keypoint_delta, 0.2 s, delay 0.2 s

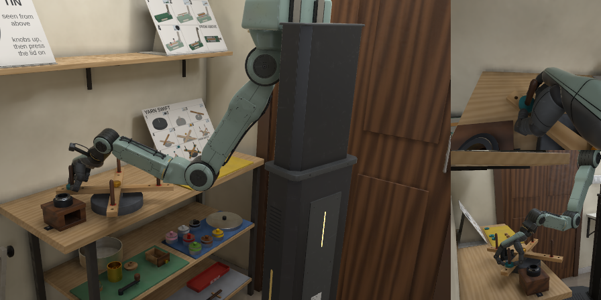R -547 608 1400, -38 91 -19, -45 0 89, 21, tips 23 28 129, 23 83 130, 8 53 82, -14 50 73. Base. Camera 1504, 1 30 95, 100 -2 0

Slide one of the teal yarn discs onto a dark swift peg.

R501502500497500504501500496t500502499i500498500m500500500r500500500 B500500500
